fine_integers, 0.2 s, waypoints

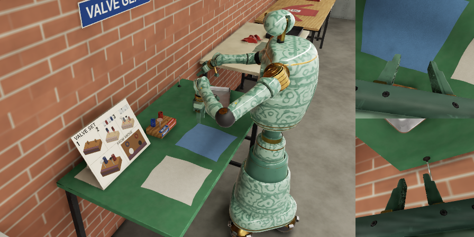R 547 -441 129, 66 -24 -71, 34 94 0, 32. L 408 208 166, -1 0 -100, 17 99 0, 52. Base. Camera 135 1717 1151, 22 -81 -54, -97 -26 0
54682,-44136,12942,4122,23292,-1655,3216,40840,20782,16610,-2694,-31187,-37,5182,0,0,0

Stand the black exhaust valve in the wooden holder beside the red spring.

54685,-44123,12937,4121,23295,-1655,3216,40864,20792,16604,-2696,-31186,-37,5182,-366,-2583,813
